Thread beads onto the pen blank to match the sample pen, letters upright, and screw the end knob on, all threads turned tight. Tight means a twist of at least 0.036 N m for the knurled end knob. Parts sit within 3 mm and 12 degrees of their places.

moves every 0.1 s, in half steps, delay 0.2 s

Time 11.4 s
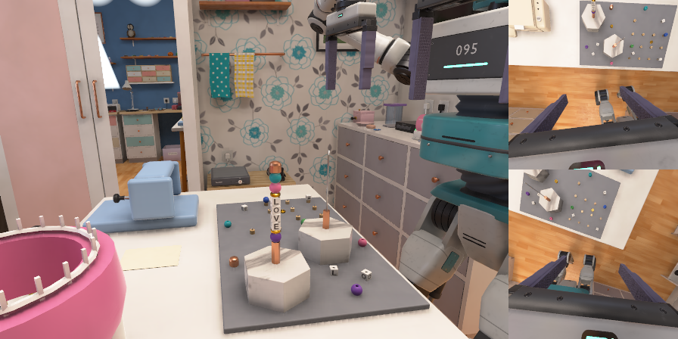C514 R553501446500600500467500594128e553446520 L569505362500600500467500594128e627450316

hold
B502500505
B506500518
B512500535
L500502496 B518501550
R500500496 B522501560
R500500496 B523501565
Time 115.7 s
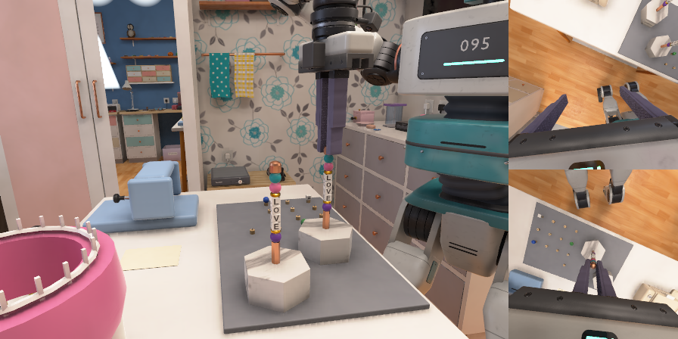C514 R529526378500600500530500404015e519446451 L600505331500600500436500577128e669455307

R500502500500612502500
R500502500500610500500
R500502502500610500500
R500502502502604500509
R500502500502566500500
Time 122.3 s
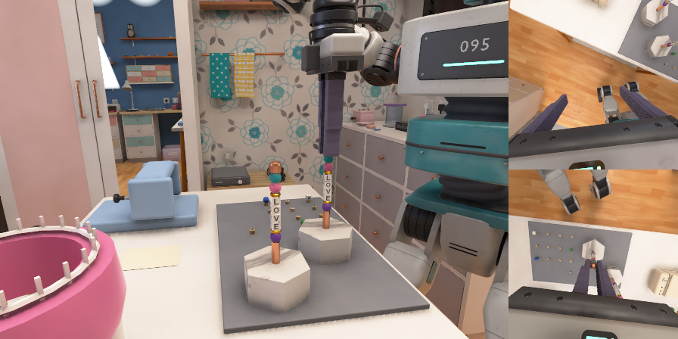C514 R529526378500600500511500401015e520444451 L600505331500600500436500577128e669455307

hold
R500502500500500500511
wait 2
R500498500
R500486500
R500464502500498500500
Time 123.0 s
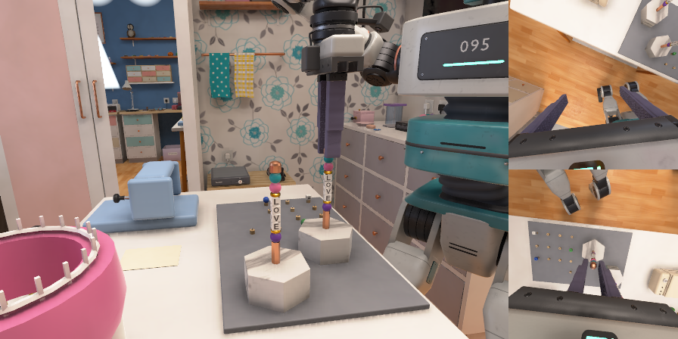C514 R529527378500600500511500401026e520445451 L600505331500600500436500577128e669455307

R497448516
R491444541500498500500
R488456567
R486474587502502500500
R488490591502504500500
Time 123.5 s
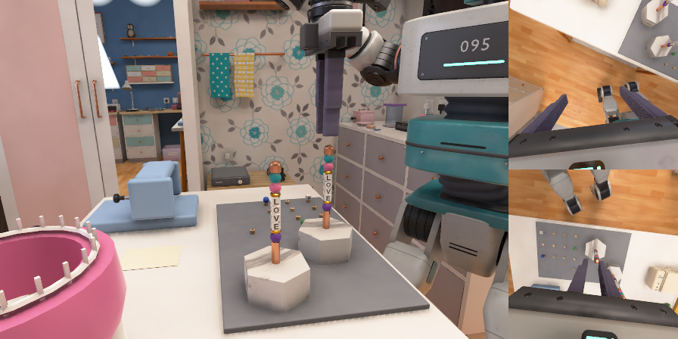C514 R528518380500600499512500401026e521441457 L600505331500600500436500577128e669455307

R493500577e497502574
R499504550
R501504522
hold
hold
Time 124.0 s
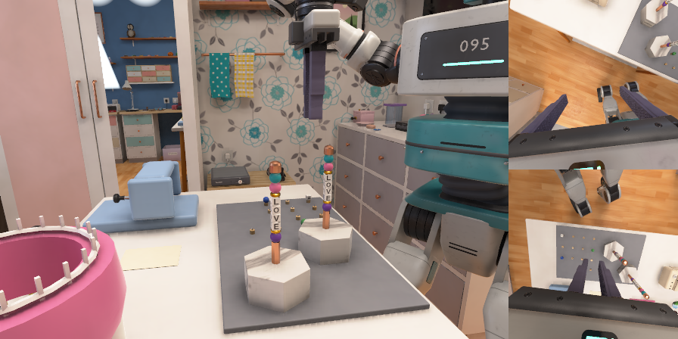C514 R526514402500600499511499401026e520441477 L600505331500600500436500577128e669455307

hold
hold
hold
hold
hold
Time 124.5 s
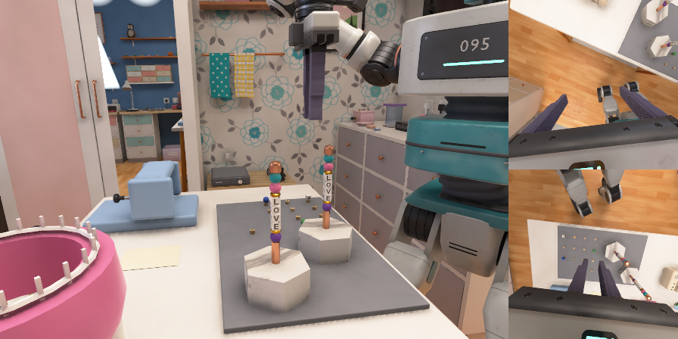C514 R526514403500600500511500401026e520441477 L600505331500600500436500577128e669455307

hold
hold
hold
hold
hold
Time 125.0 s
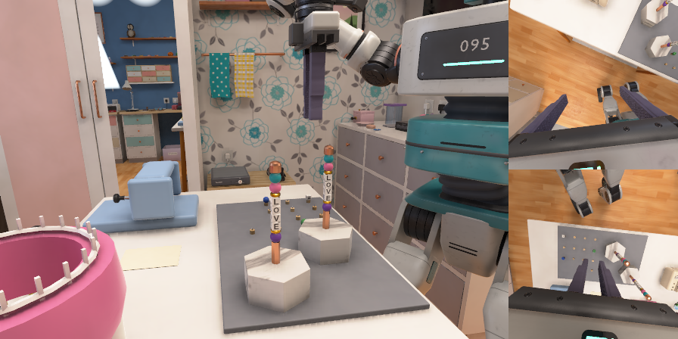C514 R526514403500600500511500401026e519441477 L600505331500600500436500577128e669455307

done
